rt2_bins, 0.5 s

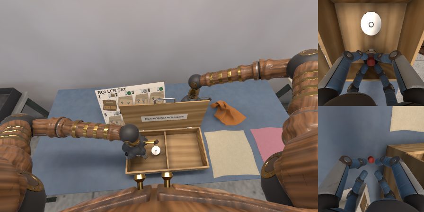R 517 -237 77, -26 1 -97, -68 71 18, 40, tips 0 -29 179, 30 0 179, 0 30 178, -29 0 179. L 308 105 90, -1 0 -100, -71 -71 0, 33, tips 0 27 179, 27 0 179, 0 -26 178, -27 0 179. Base. Camera 105 -5 923, 51 -3 -86, -7 -100 0

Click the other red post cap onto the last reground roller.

0 127 128 125 128 128 128 209 128 129 128 127 128 128 128 127 128 129 128 128 128 128 144 128 127 128 211 128 128 128 128 128 128 128 128 128 128 128 128 128 128 128
